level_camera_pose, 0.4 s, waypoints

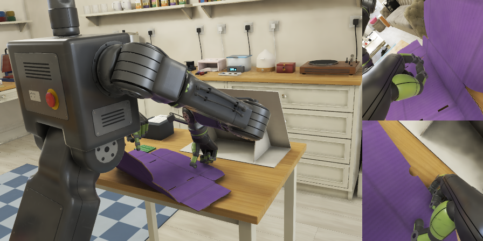R 22 527 1126, -19 94 -30, 49 35 80, 30, tips 16 16 107, 16 78 108, 6 44 74, -10 40 66, -22 39 60. L -204 428 1150, -2 99 -17, -58 12 81, 0, tips 33 -78 95, 28 -109 122, 5 -40 64, -10 -38 59, -22 -38 54. Base. Camera 1335, -2 29 96, 100 8 0
R505632532481594470549535580030t500500500i500500500m500500500r500500500l500500500 L449607537498599483442512581000t500500500i500500500m500500500r500500500l500500500 B500500500

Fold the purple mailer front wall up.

R505632532481594470549535580029 L459630536541591498440528575000i500501500l500501500
